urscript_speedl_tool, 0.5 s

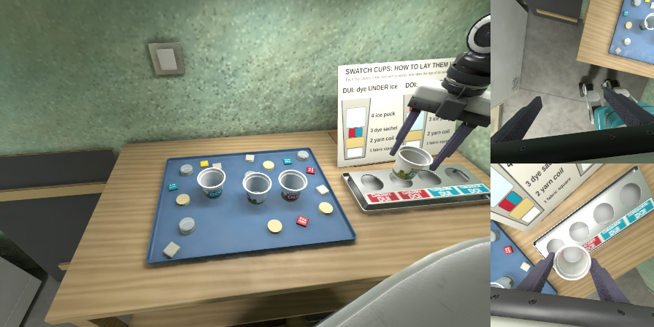R 398 344 393, -1 100 0, 79 0 -61, 72. L -373 67 26, 0 100 0, 88 0 47, 128. Base. Head -28 43. Camera 493, 0 68 73, 100 0 0

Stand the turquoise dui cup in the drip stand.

speedl(in_tool([0.179, 0.128, 0.036, 0.00, -0.01, 0.46]), a=5) # right
rq_move(112) # right
speedl(in_tool([0.000, 0.000, 0.000, 0.00, 0.00, 0.00]), a=5) # left
rq_move(0) # left
set_base([0.000, 0.000, 0.000])
set_head([0.00, 0.00])
